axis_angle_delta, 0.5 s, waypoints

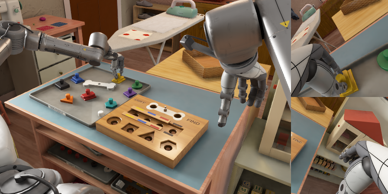R 528 -321 292, 0 0 -100, 100 0 0, 104, tips 9 -10 133, 25 112 135, 7 113 135, -11 113 131. L 786 418 39, 5 1 -100, -96 -28 -5, 7, tips 16 -34 134, 17 -67 135, 7 -47 71, -11 -45 64. Camera 33 -536 611, 61 61 -50, 71 -70 1

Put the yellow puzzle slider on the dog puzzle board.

right position: 0.0 -0.1 0.0
left position: -0.7 -2.1 5.0; rotation: 0.00 0.01 -1.00 5.6; gripper: 0.0; thumb: 0.0 -0.5 -0.1; index: 0.0 0.5 -0.1; middle: 0.0 0.0 0.0; ring: 0.0 0.0 -0.1
